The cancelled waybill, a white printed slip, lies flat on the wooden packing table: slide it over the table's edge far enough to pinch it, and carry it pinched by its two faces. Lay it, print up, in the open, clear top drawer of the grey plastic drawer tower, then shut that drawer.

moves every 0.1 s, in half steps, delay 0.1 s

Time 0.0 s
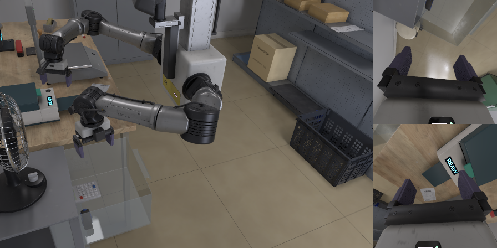C538 R373689547497600495400497499094e394648628 L442681440499600500576500565094e522634423

hold
R500498500 L500498500
R500490500e500490500 L500490500e500490500
R500480500e500480500 L500480500e500480500
R500472500e500470500 L500470500e500470500
R500464500e500464500 L500464500e500464500
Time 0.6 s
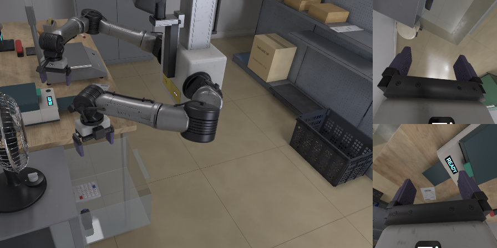C538 R374687547497600495400497499094e394646628 L442679440499600500576500565094e522632423

R500454500e500458500 L500456500e500458500
R500448500e500454500 L500448500e500454500
R500450500e500452500 L500448500e500454500
R500452500e500452500 L500452500e500454500
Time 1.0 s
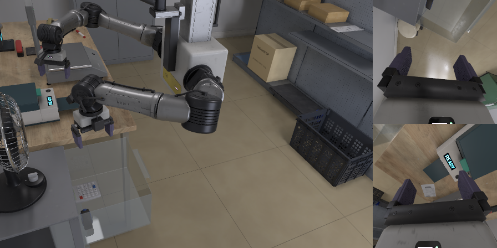C538 R374677547497600495400497499094e394637628 L442669440499600500576500565094e522623423

R500454500e500454500 L500454500e500454500
R500454500e500454500 L500456500e500454500
R500456500e500456500 L500456500e500454500
R500456500e500456500 L500456500e500456500
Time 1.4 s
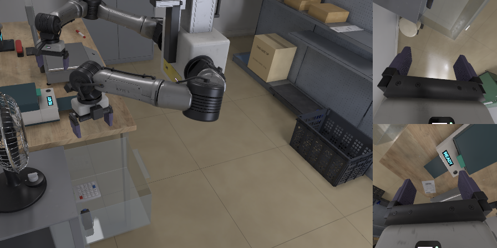C538 R374667547497600495400497499094e394627628 L442659440499600500576500565094e522613424

R500456500e500456500 L500456500e500456500
R500454500e500454500 L500456500e500456500
R500454500e500456500 L500454500e500454500
R500456500e500454500 L500454500e500454500
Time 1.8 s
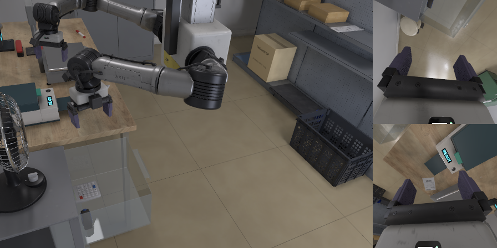C538 R374657547497600495400497499094e394617628 L442649440499600500576500565094e522603424

R500456500e500454500 L500456500e500454500
R500456500e500456500 L500456500e500456500
R500458500e500458500 L500458500e500456500
R500456500e500456500 L500456500e500456500
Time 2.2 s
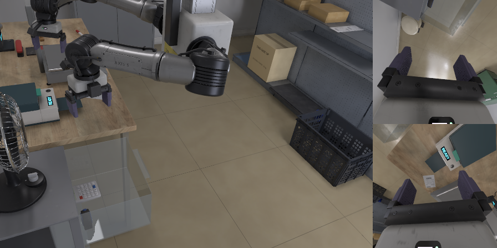C538 R374648547497600495400497499094e394608628 L442640440499600500576500565094e522594424

R500454500e500454500 L500454500e500456500
R500456500e500456500 L500456500e500456500
R500458500e500456500 L500458500e500456500
R500456500e500456500 L500456500e500456500
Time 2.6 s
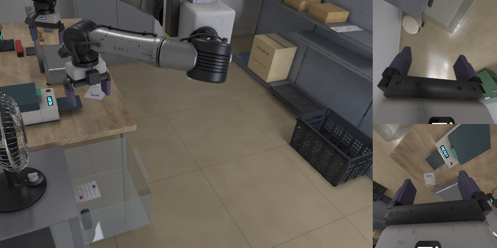C538 R374638547497600495400497499094e394598628 L442630440499600500576500565094e522584424

R500456500e500456500 L500456500e500456500
R500462500e500460500 L500462500e500458500
R500472500e498464500 L500472500e500462498
R500482500e498476500 L500482500e500476498
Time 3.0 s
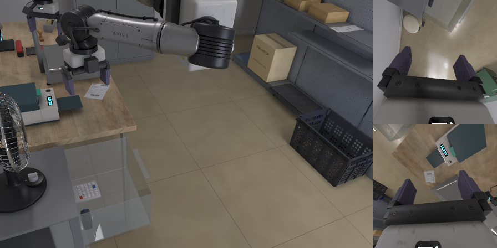C538 R374629547497600495400497499094e394589628 L442621440499600500576500565094e522575424

R500490500 L500490500e500488500
R500498500
L500498500
hold
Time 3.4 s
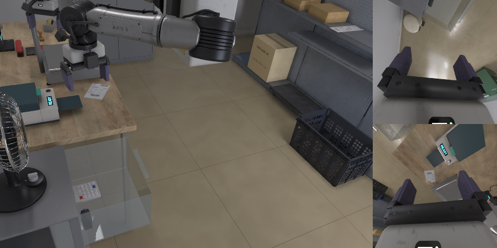C538 R374627547497600495400497499094e394586628 L442619440500600500576500565094e522571423

hold
hold
R502500500
R504504497498500498500
R507512493493500495500
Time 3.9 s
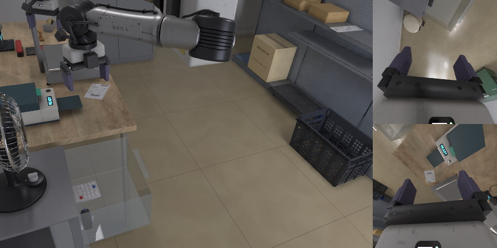C538 R374627546497600495400497499094e394586628 L442619440499600500576500565094e522571423

R512522486489500492500
R517528481486500488500
R521534479482500484500
R527538476477500481500
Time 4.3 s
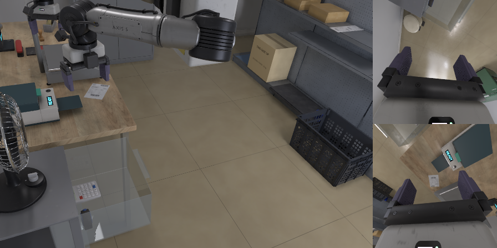C538 R377632543504599486400504499094e394590629 L442619440499600500576500565094e522571423

R532542473474502477500
R536542469472506474500
R540542466468508472500
R542542468465510469500
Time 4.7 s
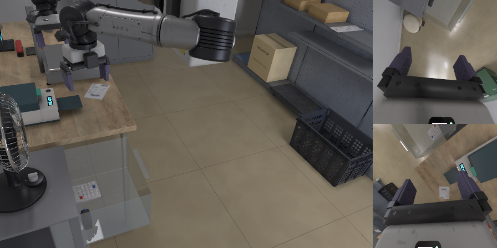C538 R384641537520592467402521500094e393600631 L442619440499600500576500565094e522571423

R542538468463514467500
R540534468463518465500
R536528472462522461500
R531524477462528459500
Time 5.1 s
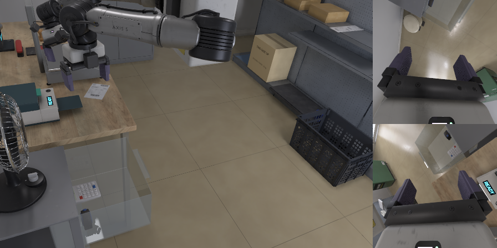C538 R392649530536572441411545501094e394614636 L442619440499600500576500565094e522571423

R522522483462534459500
R514520488464536459500
R504520497465540457500
R495522507467546456500
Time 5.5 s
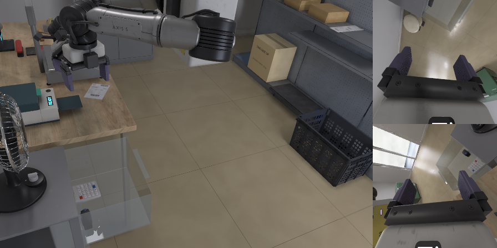C538 R397653527536541416430571505094e399629644 L442618440499600500576500565094e522571423

R484526516472550458500
R475530526476552457500
R469538537480556456500
R467548549486558458500
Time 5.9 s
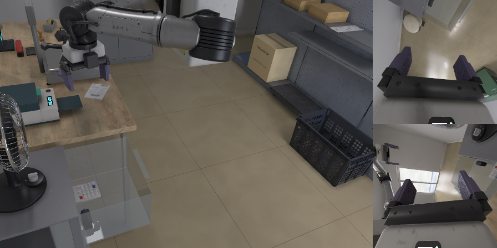C538 R393659531510515402460591510094e408643654 L442618440499600500576500565094e522571423

R466556561490558459500
R466562572494558460500
R469570579499558462500e556526549
R474574587503558463500e557524546
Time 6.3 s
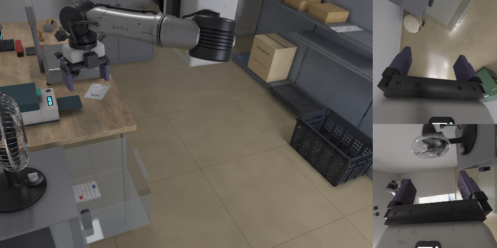C538 R386670543476511404491599514094e419651665 L442618440499600500576500565094e522571423

R485580593507556465500e555518547
R494578600510554468500e551510543
R500576601514552470500e548504541
R509574602516548471500e546500538
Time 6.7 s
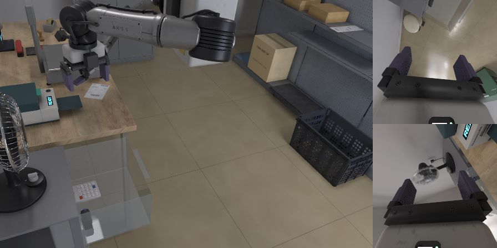C538 R383688565440528425526595515094e431654675 L442619440499600500576500565094e522572423

R517570601516544473500e541496534
R524564598519542475500e537494531
R527556591519538477500e534492527
R530548585519532479500e530492524
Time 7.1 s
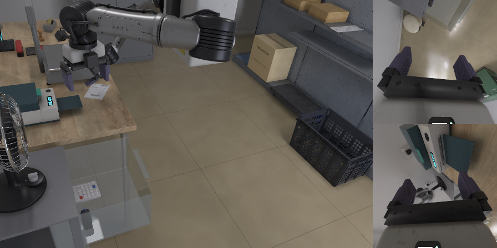C538 R387703587428550452549586515094e440653683 L442618440499600500576500565094e522571423

R532542578517528481500e526490523
R532534570516526484500e521490519
R529526560516522488500e518490516
R526522551515518490500e516492512
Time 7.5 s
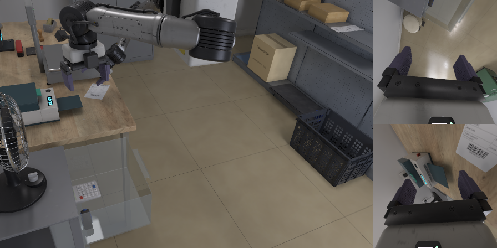C538 R394711603428564474563576513094e446651688 L442618440499600500576500565094e522571423

R522518541511514490500e512494510
R516512530509510493500e509496507
R511506521505506495500
R505502509504504497500
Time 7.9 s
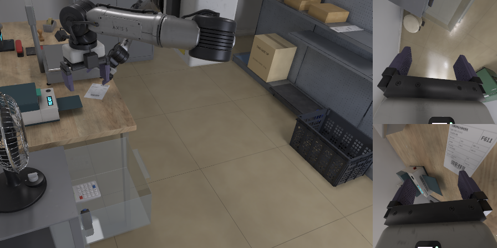C538 R398715611430570486569571513094e449650690 L442618440499600500576500565094e522571423

R503502504
hold
hold
R496510499500500500491
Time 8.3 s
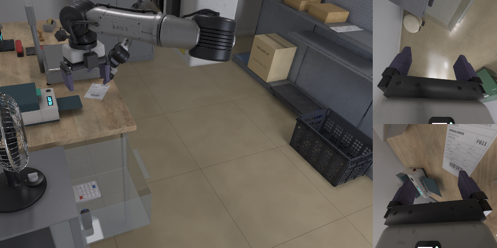C538 R399715612430571487570571513094e449649691 L442619440499600500576500565094e522571423

R492522497500500498479
R490530497
R488534498500500498466
R488536498500500498500
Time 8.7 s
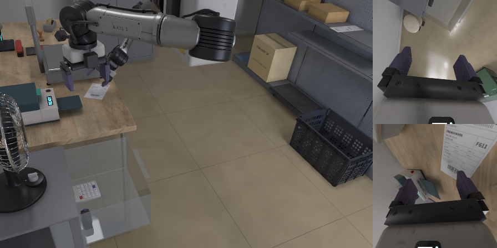C538 R397720612431571487570570513083e449652689 L442618440499600500576500565094e522571423

R487534496499500496469
R488534498
R486536498502500498474
R488536498502500498500
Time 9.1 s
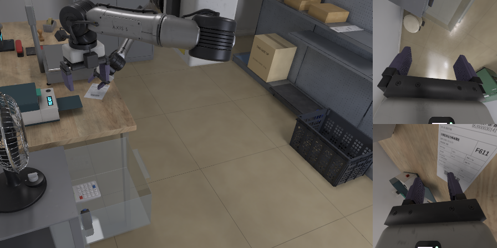C538 R394726611433573487572569513052e450656686 L442618440499600500576500565094e522571423

R488534498500500498487
R492532499500500498500
R494528499500500498500
R498520498
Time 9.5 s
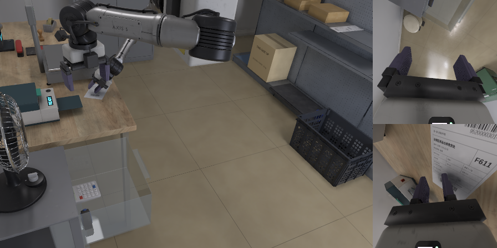C538 R392735611434574488573567513030e450661683 L442619440499600500576500565094e522571423

R500512502
R515510508
R535510517
R559510528
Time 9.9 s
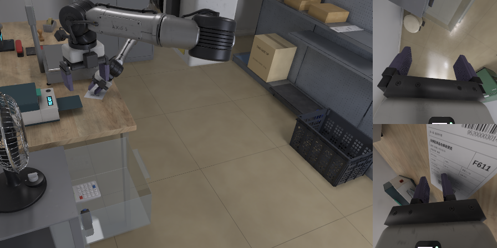C538 R392736611433573487572568513029e451662682 L441618439499600500576501565094e522571423

R572510534
R574510534
R567510531
R554510524
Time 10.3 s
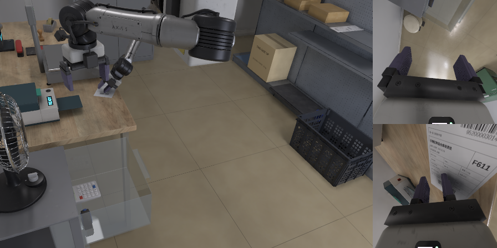C538 R404736617433573487572568513028e456658688 L441618440499600500576500565094e522571423

R541508516
R528498514500500498500
R524488513500500502500
R525482519498498512500
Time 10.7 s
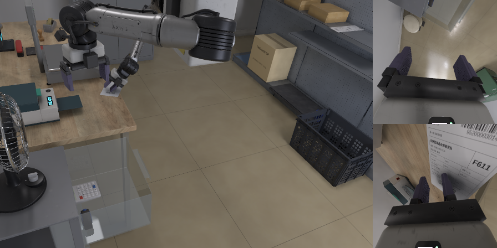C538 R411736621433573487572568513030e459655691 L442619440499600500576500565094e522571423

R530482524495498523500e523482519
R541490532494496527500e533486519
R546494536492494531500e543492516
R548498538493494533500
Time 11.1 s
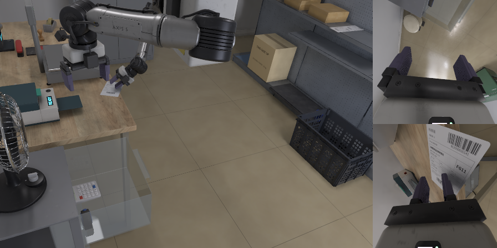C538 R418733626422561483559580512030e464652695 L442619440499600500576500565094e522571423

R548498538493496535500
R548498536491494536500
R547500532491494536500
R538508527493494533500
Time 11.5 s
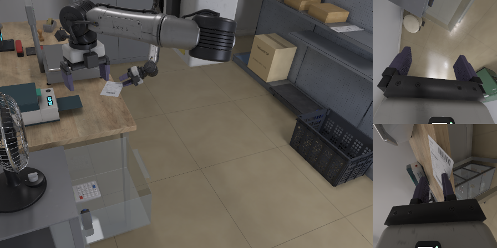C538 R429732634411538476537593509030e474652697 L442618440499600500576500565094e522571423

R529518518491496534500
R516528510491496534500
R510534503492496529500
R504528499493498523500
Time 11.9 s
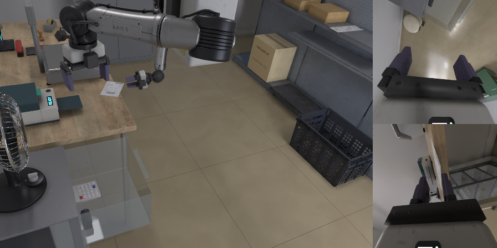C538 R434737638405513471513599503030e482659693 L442619440499600500576500565094e522571423

R502518500496498515500
hold
R500502502500500502500
hold
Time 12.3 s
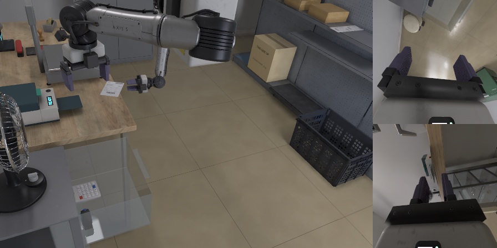C538 R435740638405504470504600501030e484665688 L442618440499600500576500565094e522571423

hold
R483500494
R466500491
R452500487
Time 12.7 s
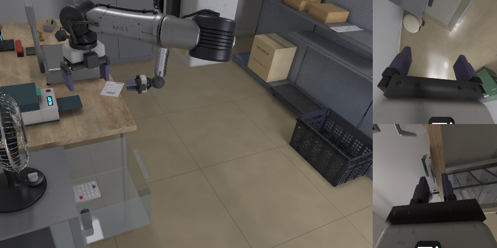C538 R433740637405503470503600501030e484666688 L442619440500600500576500565094e522571423

R450500487500500500470
R458500490
R473500494
R488500498
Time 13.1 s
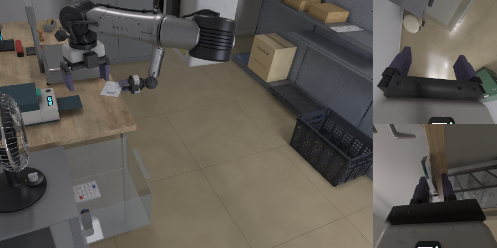C538 R423740635405503470503600501027e480667687 L441618440499600500576500565094e522571423

hold
hold
hold
hold
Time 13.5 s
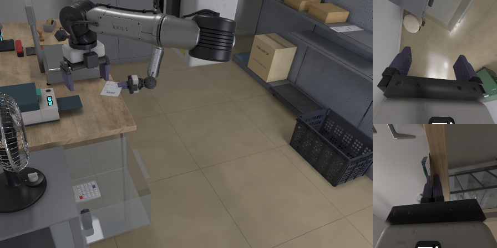C538 R422740635405503470503600500000e479667686 L442618440499600500576500565094e522571423

hold
R497484494502500498500
R494464487503498495500
R489454479507492491500
R486452474510488484500
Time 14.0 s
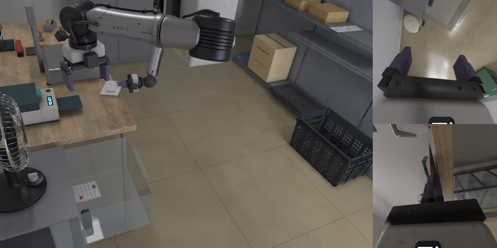C538 R422736633405504470504600501000e478665688 L442618440499600500576500565094e522571423

R481456468511484480500
R480462462513480478500
R480464462515478476500
R482464462516478473500
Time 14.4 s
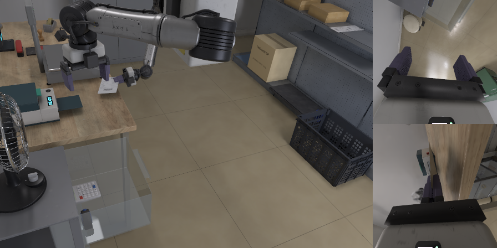C538 R418727627410520460517598511000e471654695 L442619440499600500576500565094e522571423

R482464462516478473500
R482464460515478476500
R482462462515478476500
R485464464515480476500
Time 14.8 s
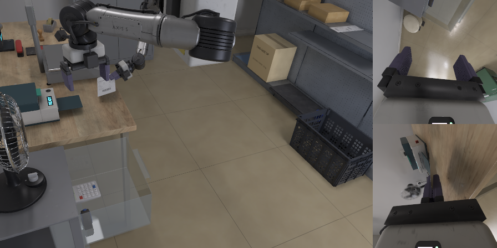C538 R415720619422539452531592524000e461643699 L442619440499600500576500565094e522571423

R485466466515480476500
R487468467513482476500
R488474475510486482500
R494484485506490489500
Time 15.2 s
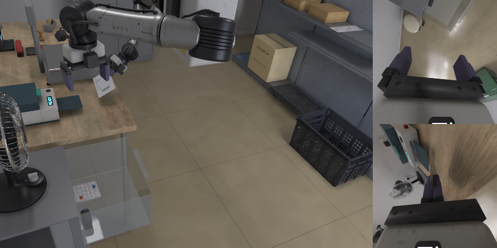C538 R411712611440559446543581541000e450633699 L442618440499600500576500565094e522571423

R499494492503494493500
hold
hold
hold
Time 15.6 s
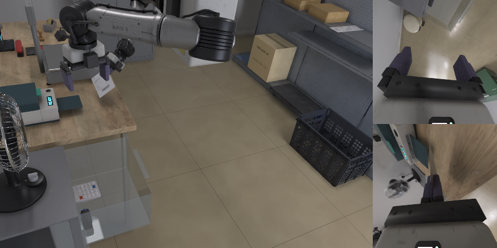C538 R410710609446564445545577545000e447631698 L442618440499600500576500565094e522571423

B500500502
B500502508
B500504518
R500500498 B500507528
B500509537
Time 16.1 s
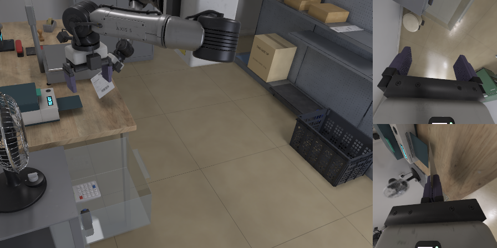C538 R410710605448564444544577546000e444631696 L445619437499600500574500567094e526571423

B501511545
B501513553
B501515560
B502516566
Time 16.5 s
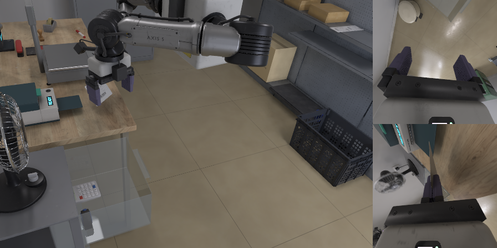C538 R407710587455564437537577552000e430631681 L464618424499600500565500576094e546571421

B504517572
B505519576
B506520579
B508520581
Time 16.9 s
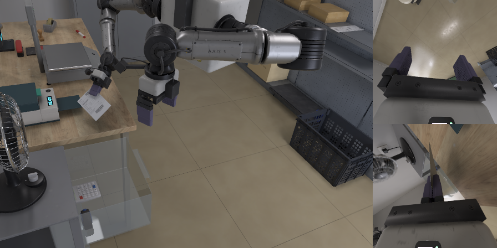C538 R408710555469564429526577558000e411631652 L498619409499600500547500588094e579571422

B509519582
B510519582
B511518581
B511517579
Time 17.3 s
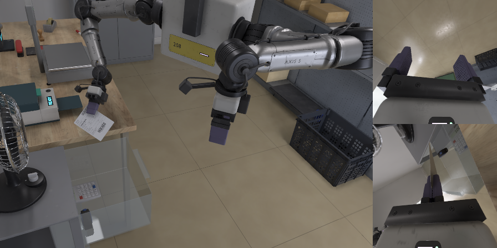C538 R416710519487564424511577563000e394631613 L538619398499600500525500597094e613571431

B512515575
B512513570
B511511564
B510510558
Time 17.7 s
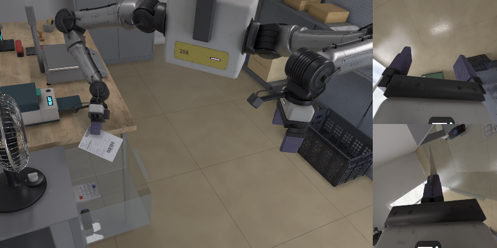C538 R429710486505564423496577564000e387631574 L575618396499600500502501600094e641571445

B510508551
B509506543
B506505534
B504503525
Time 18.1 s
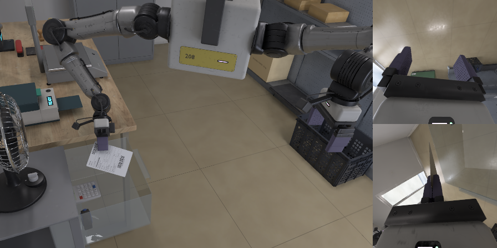C538 R441710466517564425487577562000e386631545 L599618400499600499487501599094e657571459

B503501516
hold
hold
hold
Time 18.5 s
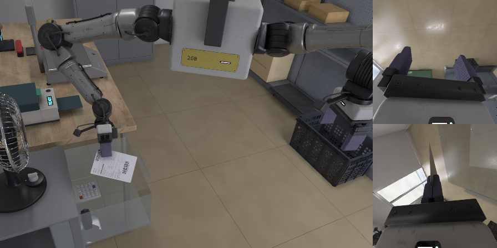C538 R445710459521564426483577562000e386631536 L607618402499600499481500598094e661571464

hold
hold
hold
R500520498508504503500
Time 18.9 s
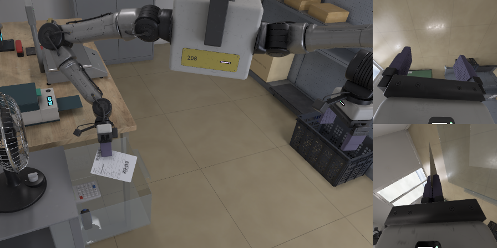C538 R445710460521564426483577562000e386631537 L607618402500600500482500598094e661571463

R501544496517508504500
R505564493521510505500
R505576495521510505500
R502586498515508504500
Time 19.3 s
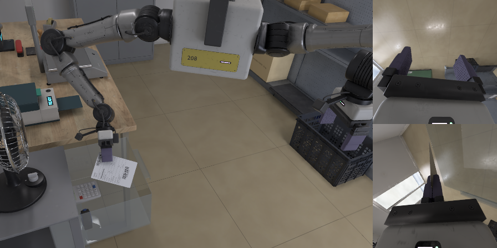C538 R445718459516571432485570570000e388638535 L607618402500600500482500598094e661571463

R502592500508504503500
R500598500504502501500
R500598500
R500598502
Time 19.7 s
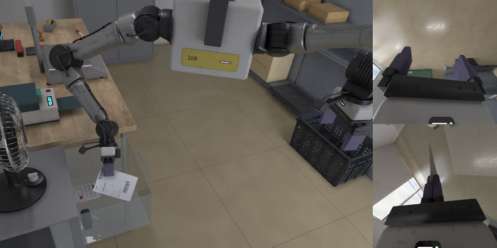C538 R446738458512577437486564575000e395652534 L607618402500600500482500598094e661571463

R500598502
R500594500
R500588500
R500574502
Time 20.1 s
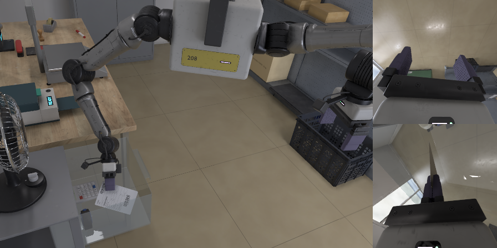C538 R446759458512577437486564575000e405667535 L607618402500600500482500598094e661571463

R500556502
R498536500
R498522500500500500530
R500510500
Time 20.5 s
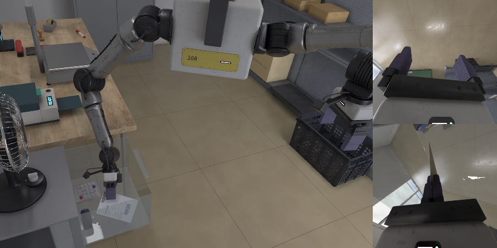C538 R446771459512577437486564575000e414675536 L607618402500600500482500598094e661571463

hold
R500500500
hold
hold
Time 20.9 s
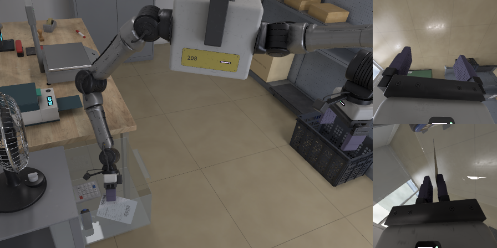C538 R446773459512577437486564575018e415676536 L607618402500600500482500598094e661571463

hold
hold
hold
R497508508504500501500
R496518517508500503500
